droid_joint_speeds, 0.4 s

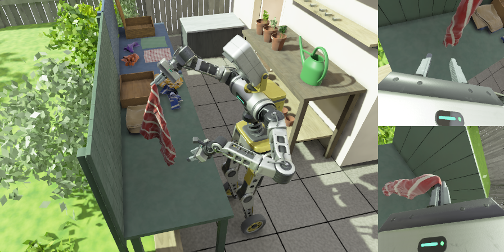R joints 116 14 -67 75 59 -97 -16, 567 -56 1414, 82 -1 -57, 54 -35 77, 2. L joints 79 67 -77 121 84 -50 11, 467 159 1092, 47 -53 -70, -71 -70 6, 45. Torso joints 480. Base. Camera 777 1028 2112, -25 -71 -66, -94 35 -3

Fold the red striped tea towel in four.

[0.02, -0.05, 0.02, -0.06, 0.05, -0.11, 0.09, 1.00, 0.00, 0.00, 0.00, 0.00, 0.00, 0.00, 0.00, 0.59, 0.000, 0.000, 0.000, 0.000]
